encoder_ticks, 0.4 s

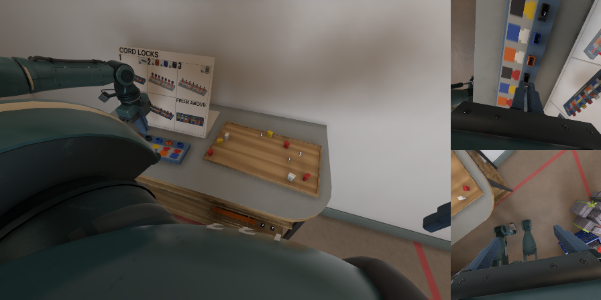R joints 98 50 -76 125 -74 103 -103, 343 -176 1032, 0 0 -100, 0 -100 0, 110. L joints 62 103 -82 94 95 -70 -75, 283 599 845, 0 -1 -100, 91 41 0, 8. Torso joints 355. Base. Head 40 48. Camera 90 50 1281, 52 43 -74, 64 -77 0
3167,2622,1181,3470,1209,3223,877,110,2750,3217,1110,3117,3134,1255,1192,8,355,0,0,2048,2498,2594

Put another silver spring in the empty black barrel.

3167,2622,1181,3470,1209,3223,877,110,2742,3211,1099,3112,3133,1273,1191,0,355,0,0,2048,2498,2594
